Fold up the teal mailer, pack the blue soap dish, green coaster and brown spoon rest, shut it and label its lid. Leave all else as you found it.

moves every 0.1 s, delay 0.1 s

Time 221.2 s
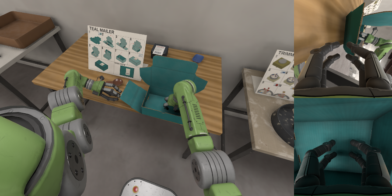C553 R537676370497596528596511475036t519474647i518526647m482524646r482474647e546615276 L456666383590543488542410495015t518515647i518485647m482485647r482515647e428607327

Rm500521504 L517513493500499499500
L522505501500503501500t500505500i500495500m500495500r500505500
Rm500521504 L530491516501511504500t500508500i500492500m500492500r500508500
Rm500521504 L537482521501514505500t500503500i500497500m500497500r500504500
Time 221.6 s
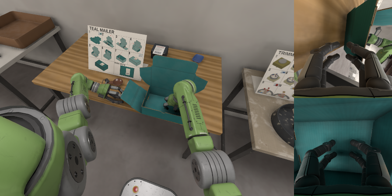C553 R536676371497596528596511475036t519474647i518526647m482525646r482474647e546615277 L465667384588544483543410492022t518519647i518481647m482481647r482518647e434609329

Rm500521504 L540482511501510506500t500505500i500495500m500495500r500506500
L540487498502504506500
Rm500522504 L539491490502501506500r500504500
L535496489502499503500t500500499i500499500m500499500r500502500
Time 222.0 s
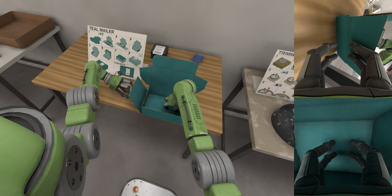C553 R536676371497596528596511474036t519474647i518526647m482525646r482474647e546615276 L481662385582552476550415485031t518524647i518477647m482476647r482523647e444606328

L530501491502496498500t500499500m500501500
Rm500523504 L525502492502493493500m500501500r500499500
L523502492501492491500
L520503493502493494500t500499500i500502500m500501500
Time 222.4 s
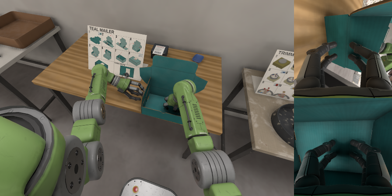C553 R536676371497596528596511475036t519474647i518526647m482526646r482474647e546615277 L492661382587547484545412486030t518523647i518477647m482477647r482519644e448612318

Rm500522504 L516507495503496502500t500493498i500510497m500509497r500495500
L511510497503498508500t500488496i500518494m500517494r500489498
Rm500519504 L507512498502499508500t500482493i500525490m500525490r500479493
Rm500518504 L504513499t500503501i500494502m500495502r500503503
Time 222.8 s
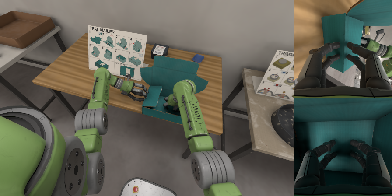C553 R536676371497596529596511475036t519474647i518526647m482528646r482474647e546615277 L495663381584553490551415485002t518511643i518493641m482487643r482518644e451615313

L504513499500500502500t500509504m500492504r500503503
L505514499t500511505m500489506r500504503
R503515498m500518504 L505513499t500508503m500494502
L504512499t500499500i500502500m500502500r500495499
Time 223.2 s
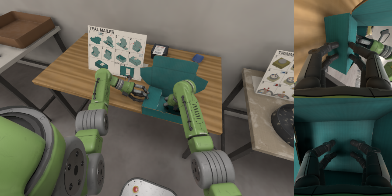C553 R537676371497596529596511475036t519474647i518526647m482527647r482474647e546615277 L495666381584553490552416484028t518524648i518481646m482479647r482526648e451615313

Rm500518504 L503511499499500500500t500490497i500509498m500509497r500488497
L502511499499500499500t500488496r500486496
hold
Lt500489497m500509498
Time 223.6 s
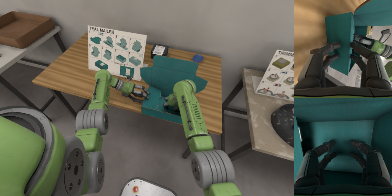C553 R536676371497596529596511475036t519474647i518526647m482527647r482474647e546615277 L495666382585552490550415484021t518526648i518489644m482480646r482528648e451616315

Rm500518504
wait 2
L506504498500499507500t500493498m500505499r500491498
L509499498502499514500t500499500m500501500r500498500
L510495498504500517500t500502500i500499500m500500499r500502500
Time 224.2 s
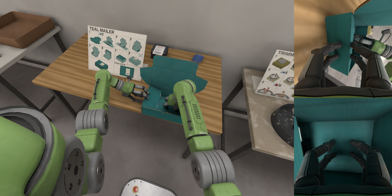C553 R537676371497596528596511475036t519474647i518526647m482527646r482474647e546615277 L495666381582557491555418483020t519524647i518489644m482479646r482526647e452615311

Rm500517504 L511493498504500517500t500502501r500502501
L511494498505500517500t500502500i500501499m500500499r500502500
L511496498505501518500t500502500i500503499m500500499r500502500
L511497498505501518500t500506500i500499499m500496500r500506500
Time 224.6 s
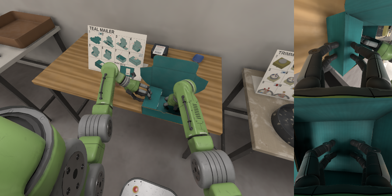C553 R537676371497596528596511475036t519474647i518526647m482527646r482474647e546615277 L498663380565576496574436478030t519527648i518480646m482476646r482530648e457614306

L510497498505500518500t500502500i500498499m500498500r500503500
Rm500516504 L509499498505500517500t500503499i500492498m500494500r500505499
L508500499505500516500i500492499m500495500
L506502499504500516500i500493499r500502499
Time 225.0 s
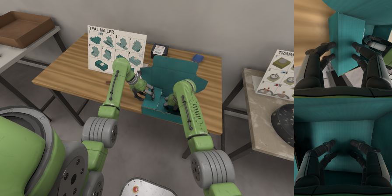C553 R536676371497596528596511475036t519474647i518526647m482526646r482474647e546615277 L500663380544590502587458474043t519530647i518472646m482469647r482535647e462613303

L505502500504500515500t500498500i500499501m500501500r500499500
L504503500504501513500t500493499i500508500m500509499r500491499
L503504500503500511500t500491498i500513498m500513497r500487498
L502505500503500510500t500492498i500514498m500514497r500486498
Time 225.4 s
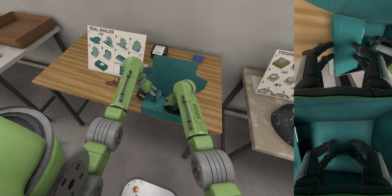C553 R536676371497596528596511475036t519474647i518526647m482526646r482474647e546615277 L501663379525596507593477472041t518527646i518470646m482469647r482534646e466613302

L503505500504500509500t500502501i500498501m500499501r500500501
L504506502508500506500t500501501i500503500m500503500r500498500
L504509504512499503500t500504502i500500501m500501501r500498501
L502512505514499502500
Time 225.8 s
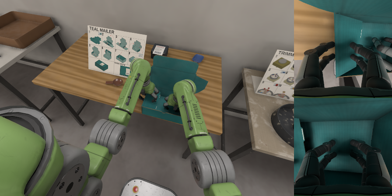C553 R536676371497596528596511475036t519474647i518526647m482526646r482474647e546615277 L501665380515598516595490471037t518525646i518472646m482471647r482530646e467616298

L502512506516499502500t500498500i500500501m500501500r500500501
L501511507516499500500i500504499m500504499r500497499
L500510507516499499500t500493498i500510497m500510497r500491498
L499510508516500498500m500509498
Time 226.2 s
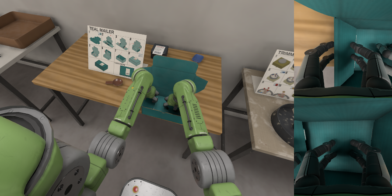C553 R536676371497596528596511475036t519474647i518526647m482526646r482474647e546615277 L501668383514592537596497472034t518523646i518473647m482473646r482530647e465623288

L499510508516500498500t500495499i500509498m500508498r500490498
L499508508514500498500t500497499i500508498m500508498r500491498
L498507509512500497500t500497499i500507498m500507498r500491498
L497506509512500497500t500497499i500507498m500507498r500492498
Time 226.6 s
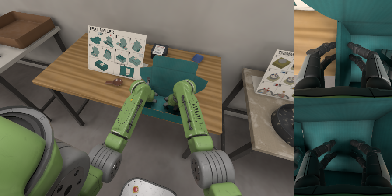C553 R536676371497596528596511475036t519474647i518526647m482526646r482474647e546615277 L501671386516582555596500472021t518518645i518480645m482480644r482523645e462628281

L497506509511500497500t500494499i500510498m500509498r500489498
L498505506t500494499i500509498m500509498r500487497
L498504505503500500500t500494498i500509497m500509498r500485496
Rm500518504 Lt500493497i500510496m500509497r500483495
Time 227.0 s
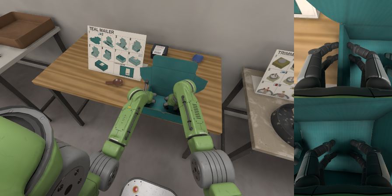C553 R536676371496596529596511475036t519474647i518526647m482525646r482474647e546615278 L500672389519575563596500471015t518515645i518485644m482484644r482522645e460631278

Lt500492497i500511496m500510497r500483495
Lt500492497i500512495m500511496r500482495
L499504503t500491496i500514494m500512495r500481494
Rm500519504 Lt500490496m500513495r500480494
hold
L499504503500500500500t500489495i500517493m500516494r500477492
L499503503499500499500t500488495i500518492m500517493r500476492
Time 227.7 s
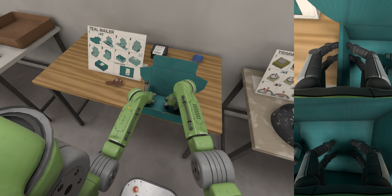C553 R536676371496596529596511475036t519474647i518526647m482526646r482474647e546615277 L500672389520574564596499471013t518514644i518485644m482485643r482521644e460631277

L498503504499500497500t500487494i500519491m500518492r500475491
L498502504499500496500t500486494i500520491m500519492
L498501503499499496500t500485493i500521490m500521491r500474490
Rm500520504 Lt500484492i500521490m500522490r500473489
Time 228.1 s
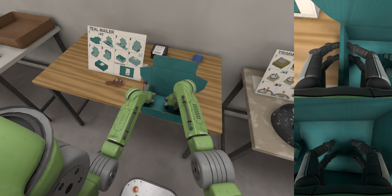C553 R536676371496596529596511475036t519474647i518526647m482526646r482474647e546615277 L500672389523574563596494471012t518514644i518487643m482486643r482520644e460631277

Li500522489m500523489r500473488
Lt500484492r500476489
L501501502r500482492
Li500517491m500519491r500485493
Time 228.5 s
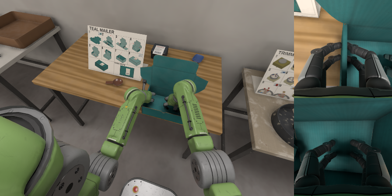C553 R536676371497596528596511475036t519474647i518526647m482527647r482474647e546615277 L499672389523574563596494472004t518511643i518491642m482489642r482509641e460631277

hold
Lt500490495i500514493m500515493r500488494
L502503501501500502500t500494497i500508496m500510496r500493497
L502505501502500505500t500497499i500504498m500506498r500497499
L502507501502500506500t500499500i500501500m500503500r500500501
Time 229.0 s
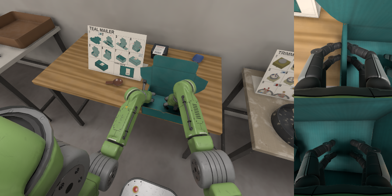C553 R536676371497596529596511475036t519474647i518526647m482527647r482474647e546615277 L499672389522574563596496472005t518511643i518490642m482489642r482510642e460631277

L502508501501500506500t500500501i500500501m500500501r500502501
L502508501500500505500t500501501i500499501m500498501r500502501
Rm500518504 L502504501500500502500t500502500i500499500r500502500
Lt500497500i500504499m500503500r500498500
